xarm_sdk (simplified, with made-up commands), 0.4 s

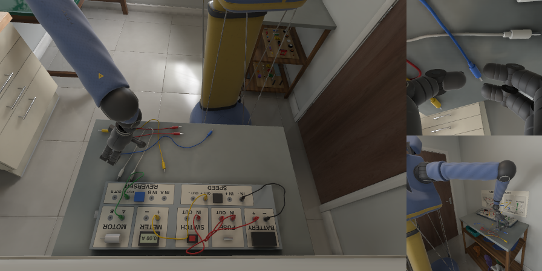R 546 -685 40, -7 -37 -92, 84 -53 15, 20, tips 0 -22 159, 15 21 160, -15 20 161. Base. Camera 961 -482 793, -49 17 -86, 21 97 8
arm.set_servo_cartesian([545.5, -684.8, 39.7, 170.9, 20.6, 54.6])
arm.set_gripper_position(112)
arm.move_thumb(0.0, -22.1, 158.8)
arm.move_index(15.2, 20.6, 160.3)
arm.move_middle(-15.2, 20.3, 160.6)
base.move(0.0, 0.0, 0.0)

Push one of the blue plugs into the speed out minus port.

arm.set_servo_cartesian([545.3, -685.5, 30.6, 170.6, 20.3, 54.5])
arm.set_gripper_position(109)
arm.move_thumb(0.0, -21.7, 159.1)
arm.move_index(15.2, 21.0, 160.4)
